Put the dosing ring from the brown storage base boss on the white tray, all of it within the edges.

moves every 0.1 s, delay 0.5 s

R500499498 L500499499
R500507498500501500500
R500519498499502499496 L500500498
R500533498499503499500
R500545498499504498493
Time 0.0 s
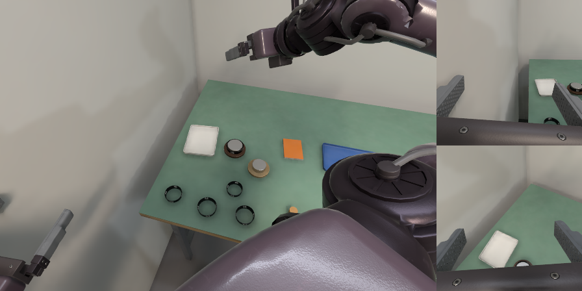C550 R520566378462556573590507542110e610535290 L422590292513509599598512486110e435614158

R501551498498504498500
R500553498498504498500
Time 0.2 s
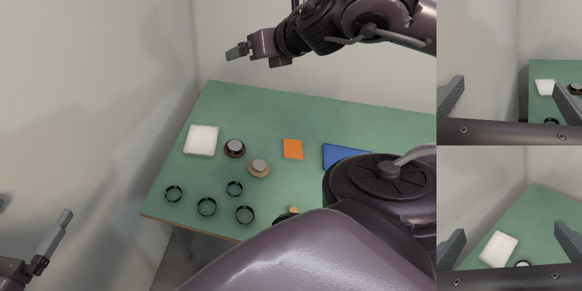C550 R520566378462556573591507542110e610535290 L422590292513509599598512486110e435614158

R500554497498505498500
R500554497498505498495
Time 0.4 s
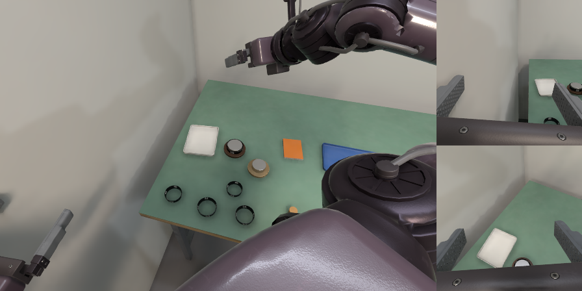C550 R520572378464557573591506540106e610535290 L422590292513509599598512486110e435613158

R501554497498505498500
R501554497498505498497
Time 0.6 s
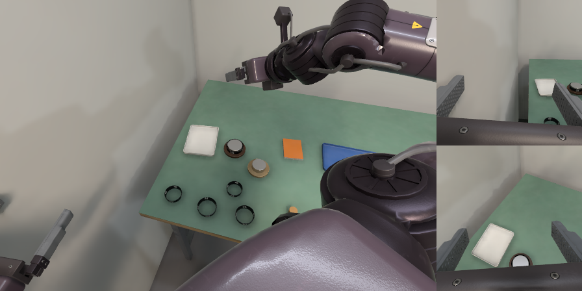C550 R520583378467559574593505537103e609535292 L422590292513509599598512486110e435613158

R500553497499504498500
R500553497499504498500
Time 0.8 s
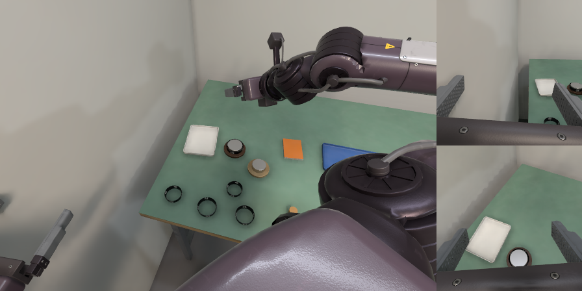C550 R520595378470561574594505534103e608534295 L422590292513509599598512486110e435613158

R501551497498505498500
R500546497498504498497
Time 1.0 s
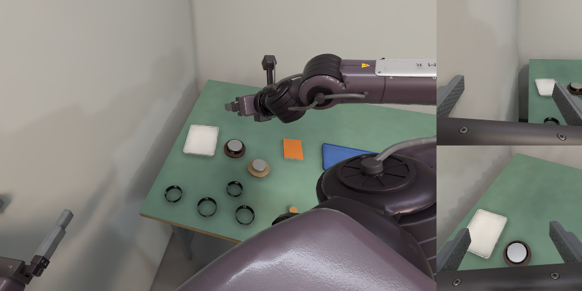C550 R520607378474562574595504530098e607536300 L422590292513509599598512486110e435613158

R500537497499503499500
R500528497499502499500
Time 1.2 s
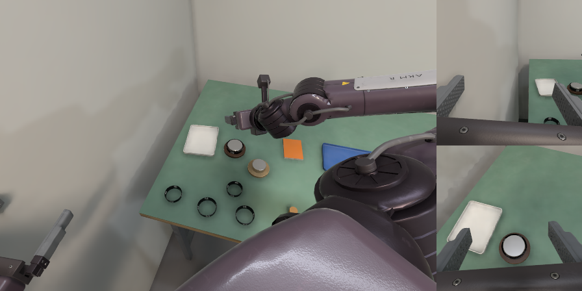C550 R520620377478564574596503527095e604538307 L422590292513509599598512486110e435613158

R500516498
R500505498500501500500
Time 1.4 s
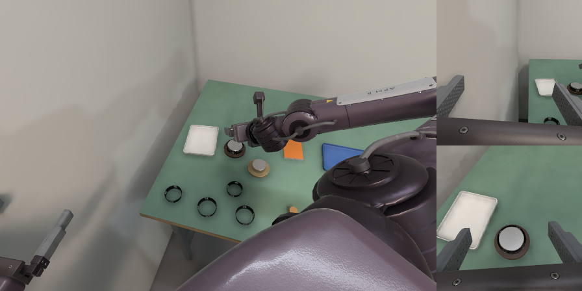C550 R520632377481565574597501523095e601543313 L422590292513509599598512486110e435613158

hold
hold
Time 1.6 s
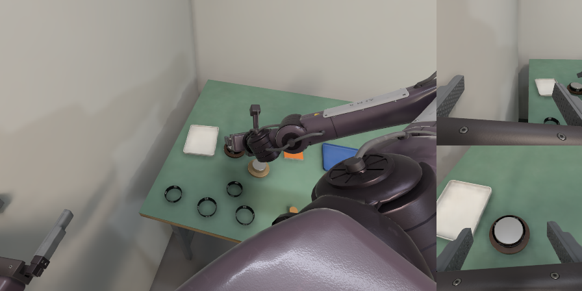C550 R520641377485566573598500520092e598548318 L422590292513509599598512486110e435613158

hold
hold
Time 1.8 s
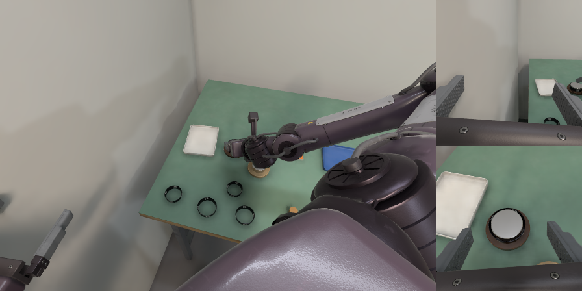C550 R520647376486567573598500519092e596552320 L422590292513509599598512486110e435613158

hold
R500498499
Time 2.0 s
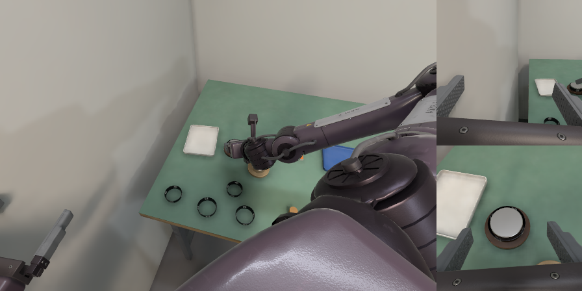C550 R520648376486567573598500518092e596553321 L422590292513509599598512486110e435613158

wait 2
R500500499
R498506505
R495514512500499500500
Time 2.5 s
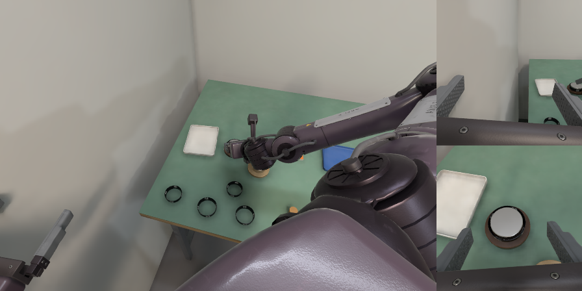C550 R520648376486567573598500518092e596553321 L422590292513509599598512486110e435613158

R494519517
R494520517
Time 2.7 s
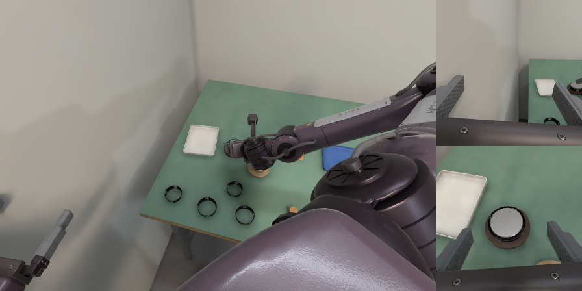C550 R520647376486567573598500518092e596553321 L422590292513509599598512486110e435613158

R495516513
R497513508
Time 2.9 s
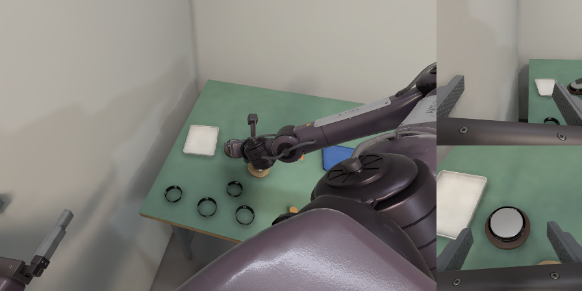C550 R520648377486567573598500518092e596553321 L422590292513509599598512486110e435613158

R498511505
R499509503500499500500
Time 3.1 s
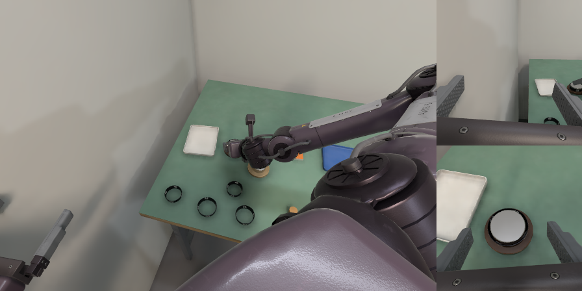C550 R519652380486567573598500519092e594556323 L422590292513509599598512486110e435613158

R500505502
hold
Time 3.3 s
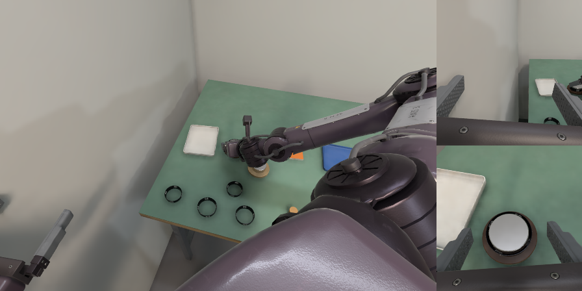C550 R517656384486567573598500519092e592560324 L422590292513509599598512486110e435613158

hold
R500498498500500500460
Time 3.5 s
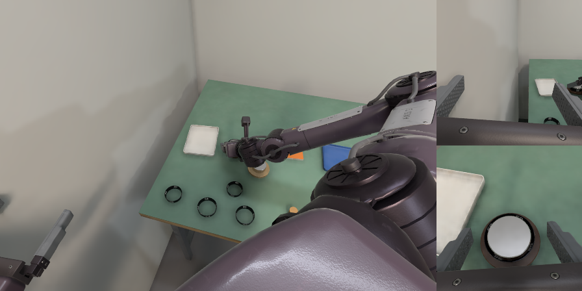C550 R517659386486567573598500519092e590563325 L422590292513509599598512486110e435613158

R500498498500500500460
R500499499500500500460
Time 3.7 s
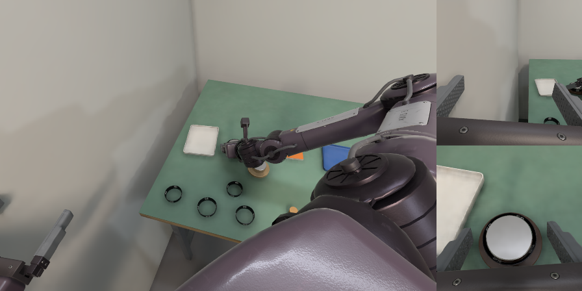C550 R517661387485567573598500520092e589564326 L422590292513509599598512486110e435613158

hold
hold
R500499499501500500460
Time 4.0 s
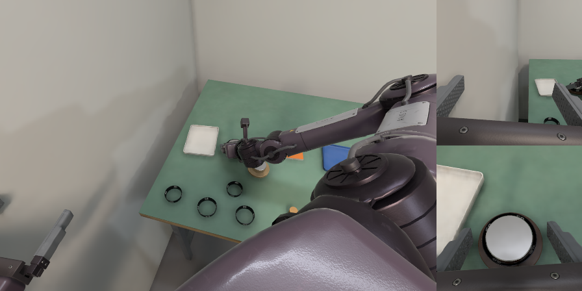C550 R517661387485567573598500520092e589565326 L422590292513509599598512486110e435613158

R500499499501500500460
R500499499500500500490
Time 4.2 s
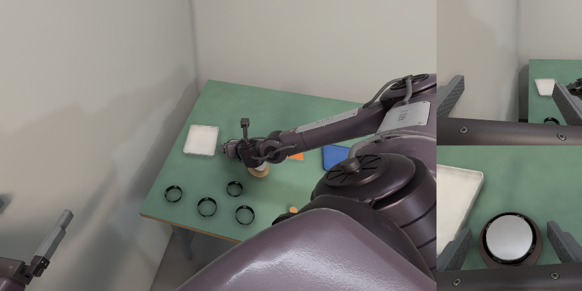C550 R517661387485567573598500520092e589564326 L422590292513509599598512486110e435613158

R500499499500500500490
R500499499500500500490
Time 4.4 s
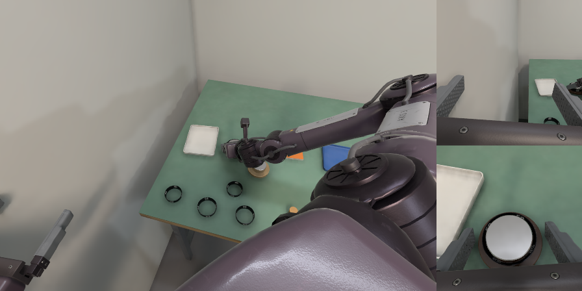C550 R517661387485567572598500520080e589564326 L422590292513509599598512486110e435613158

hold
hold
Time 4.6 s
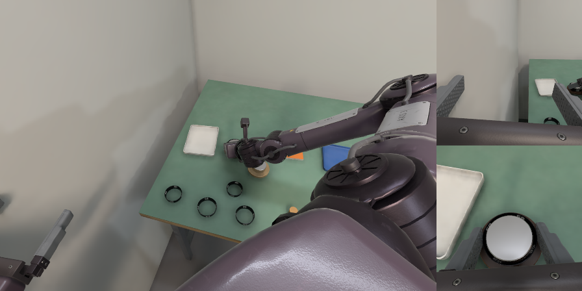C550 R516661387485567573598500520065e589565326 L422590292513509599598512486110e435613158

hold
hold
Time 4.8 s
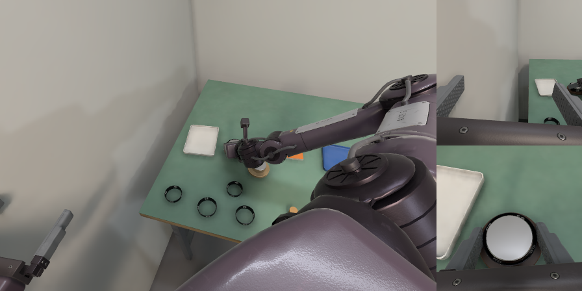C550 R516661387485567573598500520065e589565326 L422590292513509599598512486110e435613158

hold
R500493499
R500488499
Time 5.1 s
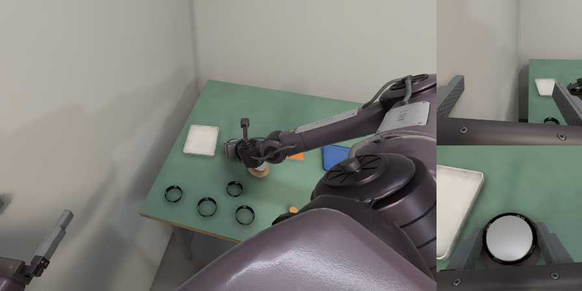C550 R516661387485567573598500520065e589565326 L422590292513509599598512486110e435613158

R500485499
R500484498
R500481499
R500481499
R500488499
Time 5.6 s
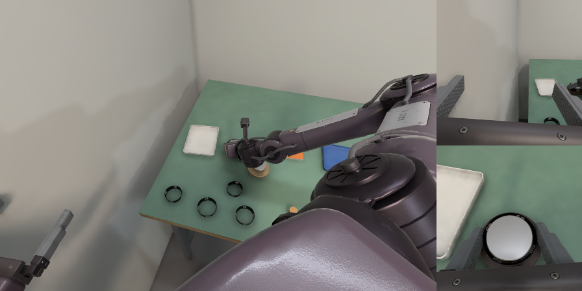C550 R516660387485567573598500520065e590564326 L422590292513509599598512486110e435613158

hold
hold
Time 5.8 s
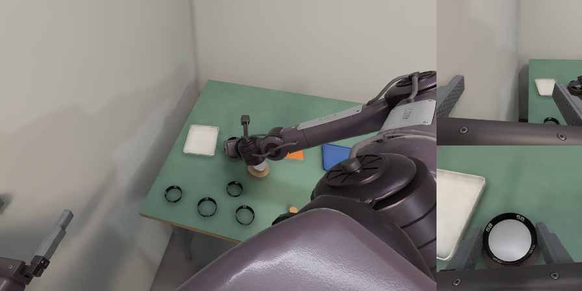C550 R516658387485567573598500520065e591562325 L422590292513509599598512486110e435613158

hold
R489499503500498500500
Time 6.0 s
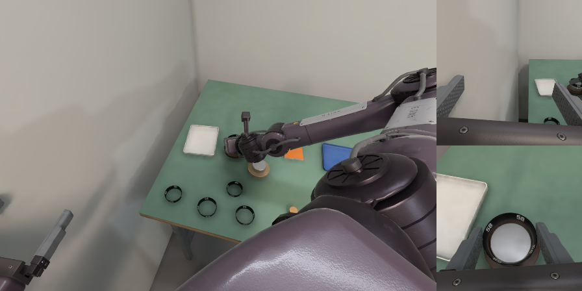C550 R516654387485567573598500520065e592560325 L422590292513509599598512486110e435613158

R476499507500496500500
R464500512500494500500
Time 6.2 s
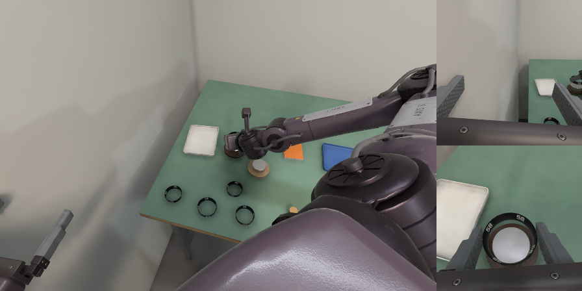C550 R516651387485567573598500520065e592559324 L422590292513509599598512486110e435613158

R455501515500491500500e476519516
R450501516500490500500
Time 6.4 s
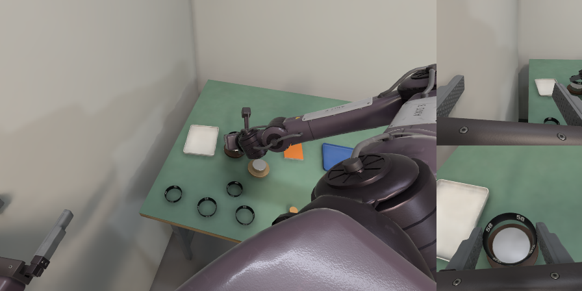C550 R516651387485567573598500520065e592559324 L422590292513509599598512486110e435613158

R451502515501490500500
R462511510500492500500
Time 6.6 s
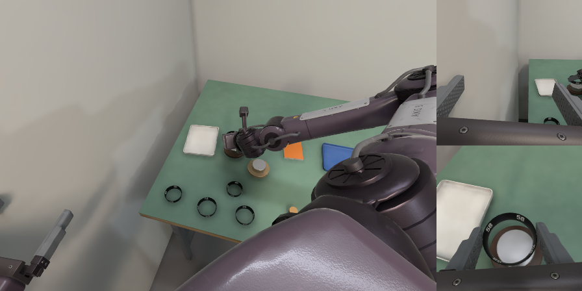C550 R513651388484567572598500522065e592560325 L422590292513509599598512486110e435613158

R474518507500496500500
R488520503500498500500
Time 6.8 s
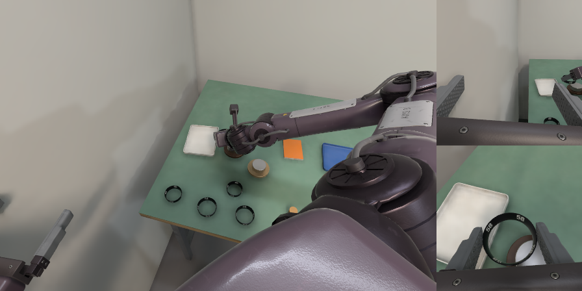C550 R504651391480567571596500527065e588564327 L422590292513509599598512486110e435613158

R497518500
R501514499
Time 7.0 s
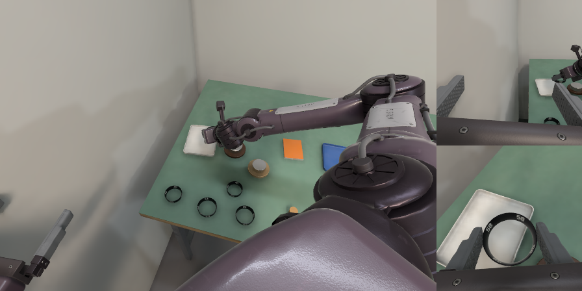C550 R493652395475567570594500534065e582568331 L422590292513509599598512486110e435613158

R501510498
hold
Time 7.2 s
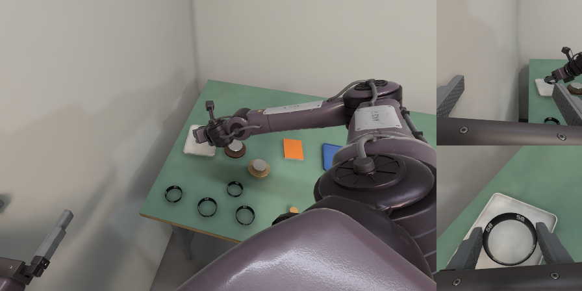C550 R486655398471567568592500539065e577572333 L422590292513509599598512486110e435613157

R500500499
hold
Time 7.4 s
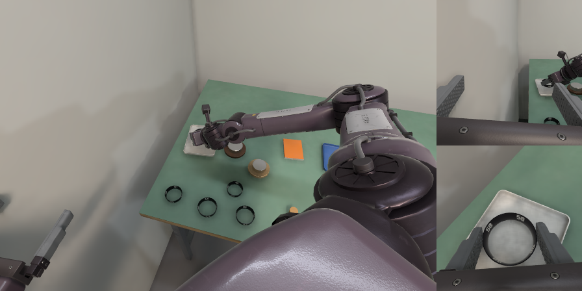C550 R484660398470567568592500540065e573575334 L422590292513509599598512486110e435613157

hold
R501499499501500500514
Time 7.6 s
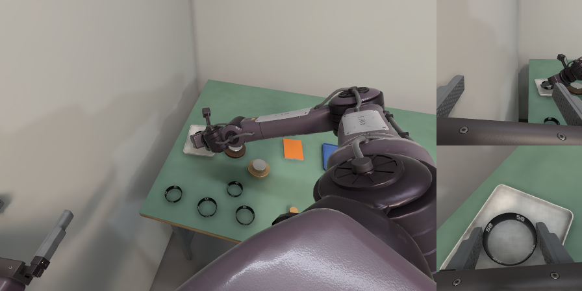C550 R484663399470567568592500540065e572577335 L422590292513509599598512486110e435613157

hold
R500499498500500500500
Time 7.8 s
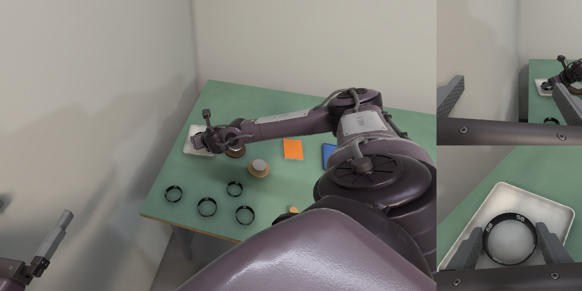C550 R484664399470567568592500540065e571577334 L422590292513509599598512486110e435613157

hold
hold
hold
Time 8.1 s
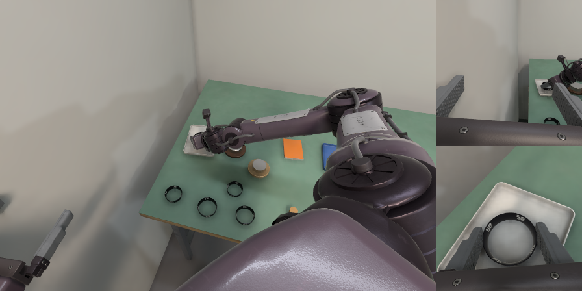C550 R484664399470567568592500540065e571577334 L422590292513509599598512486110e435613157

R500498499
R502490496
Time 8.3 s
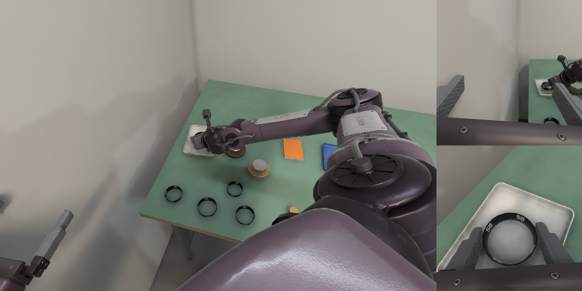C550 R484664399470567568592500540065e572577334 L422590292513509599598512486110e435613157

R504481492500500500512
R506473486
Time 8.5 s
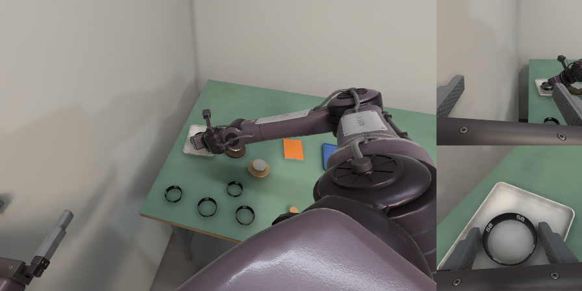C550 R484664398470567568592500540078e572577334 L422590292513509599598512486110e435613158

R508469480500500500512
R510468477
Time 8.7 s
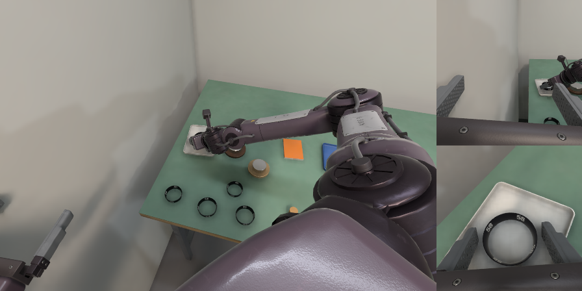C550 R484664398470567568592500540079e571577334 L422590292513509599598512486110e435613157

R510469477500500500507
R509474480
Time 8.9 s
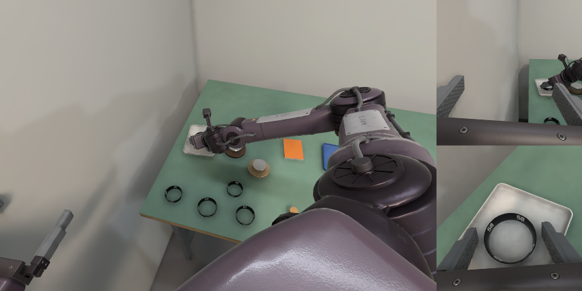C550 R484661397470567568592500540085e572577334 L422590292513509599598512486110e435613157

R507480485
R504489491
